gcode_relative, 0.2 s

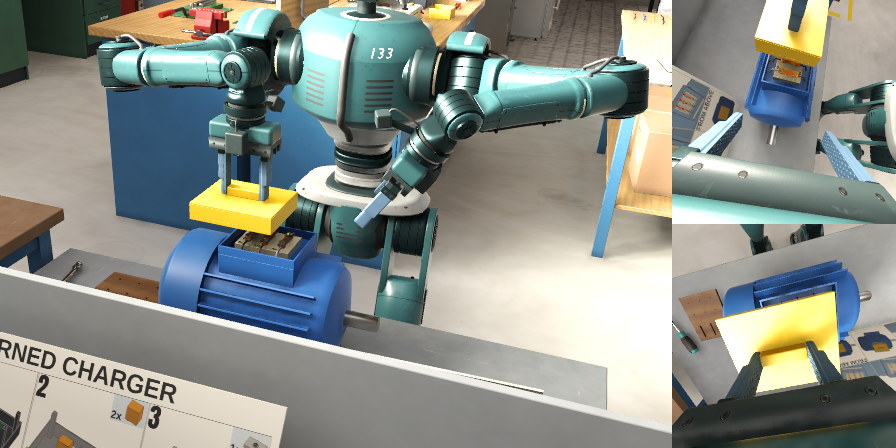R 420 -84 331, 1 0 -100, 0 100 0, 59. L 402 139 339, -1 -57 -82, -100 -1 1, 110. Base. Camera 1507 409 850, -86 -26 -44, -31 95 5

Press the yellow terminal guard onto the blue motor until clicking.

T1 G91 G1 X-6.5 Y28.6 Z-9.0 A0.0 B0.0 C-0.4 S49.3
